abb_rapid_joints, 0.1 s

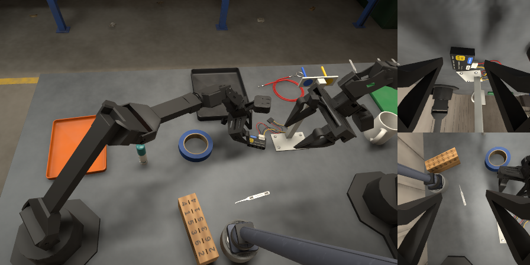R joints 61 -18 110 24 61 150, 168 -122 257, -9 57 -81, 99 -5 -14, 66. L joints 57 48 56 33 58 -66, 323 -101 38, -21 -53 -82, 94 -33 -2, 62. Camera -139 172 734, 57 -12 -82, -12 -99 6
T_ROB_R: MoveAbsJ [61.5,-18.2,109.8,23.6,60.9,150.3], vmax, fine, tool0;
T_ROB_R: g_MoveTo 66.0;
T_ROB_L: MoveAbsJ [56.6,48.4,56.4,33.1,58.0,-66.2], vmax, fine, tool0;
T_ROB_L: g_MoveTo 62.0;

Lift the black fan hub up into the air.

T_ROB_L: MoveAbsJ [57.5,50.6,55.3,33.2,56.3,-67.4], vmax, fine, tool0;
